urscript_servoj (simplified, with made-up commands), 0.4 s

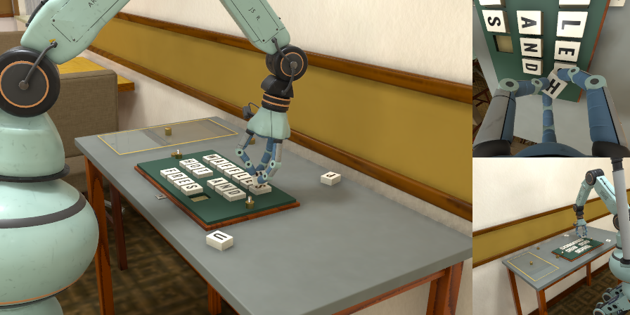R joints 27 32 103 6 51 9, 371 -200 66, -21 11 -97, 73 -64 -23, 26, tips 0 -11 139, 24 6 145, -26 6 145. Torso joints 240. Base. Camera -435 -941 498, 66 67 -34, 71 -71 0
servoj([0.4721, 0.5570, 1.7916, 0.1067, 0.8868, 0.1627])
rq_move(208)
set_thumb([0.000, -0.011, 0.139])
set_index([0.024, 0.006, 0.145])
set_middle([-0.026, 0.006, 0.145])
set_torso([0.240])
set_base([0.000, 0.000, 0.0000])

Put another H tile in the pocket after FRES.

servoj([0.5082, 0.3899, 2.1922, 0.3823, 0.6342, 0.6747])
rq_move(235)
set_thumb([0.000, 0.002, 0.131])
set_index([-0.016, -0.009, 0.117])
set_middle([0.015, -0.009, 0.116])
set_base([0.000, 0.000, 0.0001])
